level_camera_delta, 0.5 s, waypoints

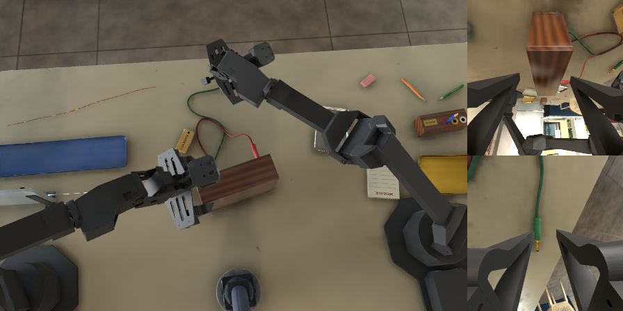R -27 914 497, -8 93 35, -42 -35 84, 29. L -61 813 186, 52 83 21, -30 -5 95, 66. Camera 972, 0 95 30, 100 0 0

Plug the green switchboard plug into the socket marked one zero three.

R502510493495507501500 L494507505496496501500
